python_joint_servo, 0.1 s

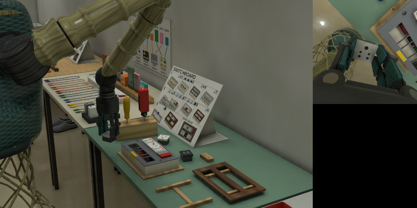R joints 120 20 33 138 -104 -39 93, 444 -87 118, 0 1 -100, 30 -95 -1, 46. Torso joints 834. Base. Camera -432 -1472 789, 60 73 -32, 77 -64 -2
arm.servo_j([2.098, 0.354, 0.582, 2.415, -1.817, -0.684, 1.615])
arm.gripper.move(0.046)
torso.move(0.834)
base.move(0.000, 0.000, 0.000)

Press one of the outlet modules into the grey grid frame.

arm.servo_j([2.123, 0.453, 0.542, 2.343, -1.709, -0.694, 1.722])
arm.gripper.move(0.036)
torso.move(0.833)
